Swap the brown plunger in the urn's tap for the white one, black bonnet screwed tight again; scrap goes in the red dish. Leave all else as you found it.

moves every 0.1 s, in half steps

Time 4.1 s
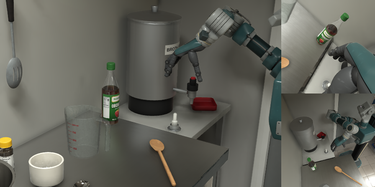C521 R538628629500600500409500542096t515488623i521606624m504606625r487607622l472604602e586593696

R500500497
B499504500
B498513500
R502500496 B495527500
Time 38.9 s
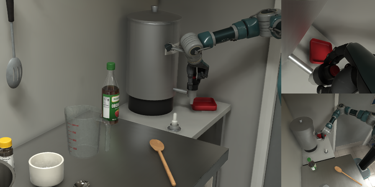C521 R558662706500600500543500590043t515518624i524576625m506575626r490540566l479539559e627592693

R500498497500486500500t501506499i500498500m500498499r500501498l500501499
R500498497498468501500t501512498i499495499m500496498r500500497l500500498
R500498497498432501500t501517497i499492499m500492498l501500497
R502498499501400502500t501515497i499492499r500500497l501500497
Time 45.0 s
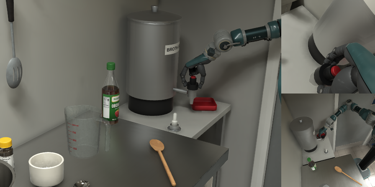C521 R558662706500600500408500540045t514517624i524577626m506577625r490541557l478541552e660591690

R500500497500584500500t500497500
R499498498500598500500i500501500r500500502l501500501e442496517
R499498498500610500500r500498503
R499498498502616499500r500499506l501498505
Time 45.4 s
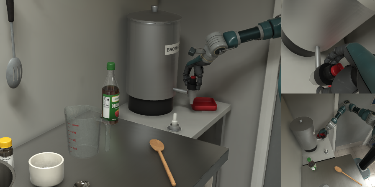C521 R558662706500600499457501590051t514514624i523579626m506580625r490541559l478541553e649591693

R502500499500618497500i500501500l500499504
R503498498500620497500r500499503
R502498496499602498500r500500502l500500503
R501498494499560498500r500500502l500500502e445498497
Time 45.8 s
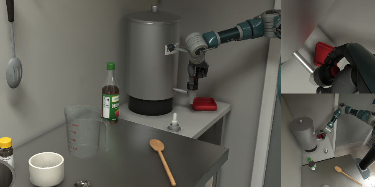C521 R558662706499600500527500596052t514513624i523580625m506580625r490540564l478540557e629593694

hold
Rr500500502l501500501
Rr500500501
hold
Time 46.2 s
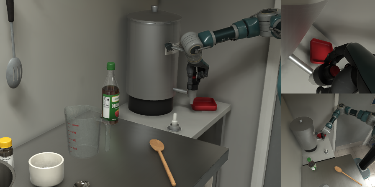C521 R558662706500600499543501590052t514513624i523580625m506580625r490540566l479540559e627592693

Rl500499501
hold
R502500496
hold
hold
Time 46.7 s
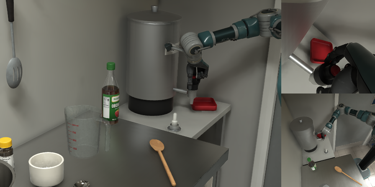C521 R558662706500600499542501591052t514513624i523580625m506580625r490540566l479539560e627592693

hold
Rt501505500i500495500m500495500
R502498499502496499500t501510500i500490500m500490500
R502498499503488500500t501503500i500499500m500499500
R500498497501474502500t500507499i500498499m500498499r500501498l500501498
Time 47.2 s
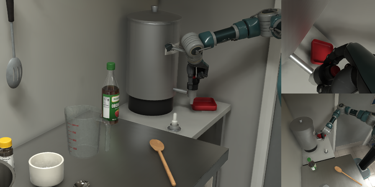C521 R558662706500600500539500592043t515518625i524575626m506575626r490540566l479539560e627592693

R500498497500440500500t500514498i500495499m500496498r500500497l501500497
R502498499500404500500t500516497i499492499m500493498r500500497l501500497
R502498499501386502500m500493498r500500497l501500497
R502498499501382502500t501517497i499491499m500491498r500500497
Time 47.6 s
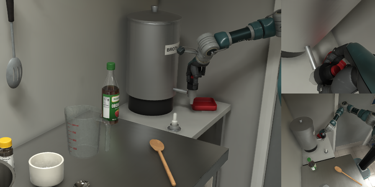C521 R558662706500600500474500596040t516520624i523575625m506575625r490540562l479539556e642591694

R500498497501388502500r500500497l500500498
R500498497501392502500t500517496i500490498r500500497l500500498
R500498497500404503500
R500498497498418501500r500501497l500501498
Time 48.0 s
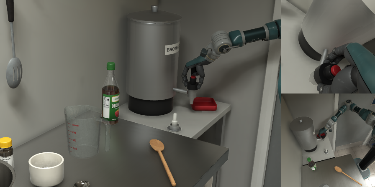C521 R558662706501600500417501556040t515520624i524574625m506574625r491540559l479539554e658592691

R500498497498426501500
R500498497501440502500t500514497i499492499m500493498l500501498
R500496497501466502500t500512498i499494499m500494499r499501499
Rl500501499
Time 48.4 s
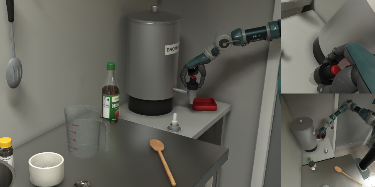C521 R558662706500600500403500525040t515519624i524574625m506574625r490541557l479541552e661592690

R499498496r499501499
Rt500514498r500502499l500501499
Rt500512498m500495499r500501499
R500498497501502502500t500505500i500498500m500498500r500500501
R500498497501504502500t500499500i500501500m500501500r500499501l500499501
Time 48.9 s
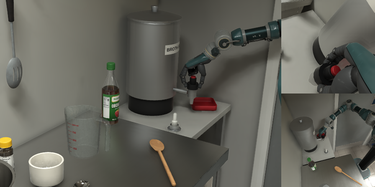C521 R558662706500600500403500526042t515518625i524575625m506574626r490542556l478542551e661592690

R502498496500512500500t500499500i500502500
R502498496500522500500t500499500i500502500m500502500
R502500496500542500500t500498500i500503500m500503500e495496504
R502500496500562500500t500496500i500504500m500504500
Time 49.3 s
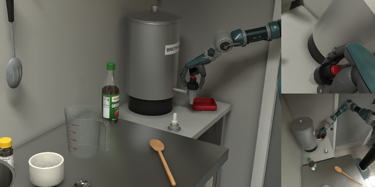C521 R558662706500600500411500545047t515516625i524578625m506578626r490542557l478541552e661592690

R499498496500574500500i500503500
R500498497500588500500t500498500r500499502l501500502
R500498497500602500500r500497503l501498503e432498517
R500498497500612500500r500499506l501499505
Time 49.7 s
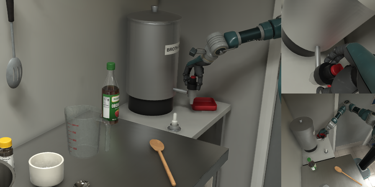C521 R558662706500600500447500585052t514513625i524580625m506580626r490540559l478540553e652591692

R499498498500618500500r500500504l500499503
R500500497499620498500r500500503
R502500496500618497500r500500502l500500502e389504500
R504498495500586497500r500500502
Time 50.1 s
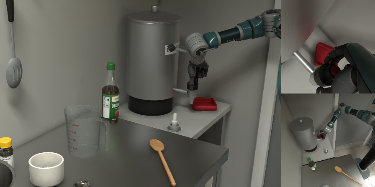C521 R558662706499600500526500597052t514513625i524580625m506580626r490540563l478539557e631592694

R502496496500542497500r500500502
R505498496r500500502l501500502
hold
hold
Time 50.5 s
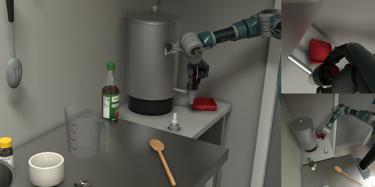C521 R558662706500600501543499590052t514513625i524580625m506580626r490540566l479539559e627592693

R498500497500498500500t501504500i500496500m500495500
R498500497498494501500t501510500i500490500m500490500
R500498497500488500500t500503500i500499500m500499500
R503498498500474500500t500507499i499497500m500497499r500501499l500500499
